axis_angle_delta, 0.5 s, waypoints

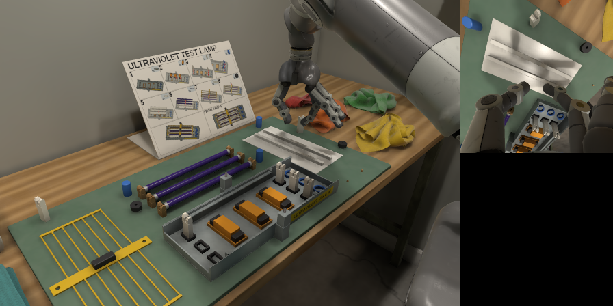R 584 -417 123, -4 -1 -100, -97 -25 4, 26, tips 0 -26 176, 30 125 157, 0 23 178, -30 124 157. Base. Camera 170 484 565, 51 -70 -50, -81 -59 1

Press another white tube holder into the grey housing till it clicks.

position: 3.4 -11.3 -0.9; rotation: -0.02 -0.12 -0.99 39.9; gripper: 2.6; thumb: 0.0 -0.1 0.0; index: 0.0 0.0 0.0; middle: 0.0 0.0 0.0; ring: 0.0 0.0 0.0
base: 0.0 0.0 0.0
